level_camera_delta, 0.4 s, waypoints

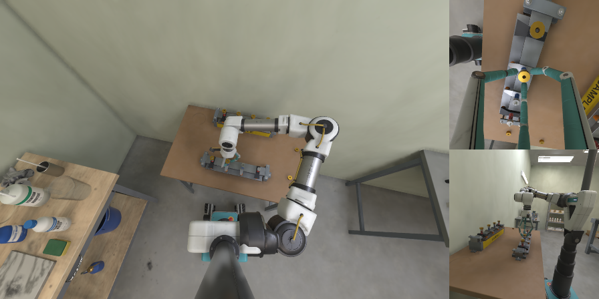R 15 919 339, 0 100 0, 48 0 88, 33, tips 0 -23 199, 20 11 199, -20 11 199. Base. Camera 1026, 0 91 41, 100 0 0

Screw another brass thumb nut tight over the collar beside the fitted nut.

R500500500500374500500t500500500i500500500m500500500 B500500500
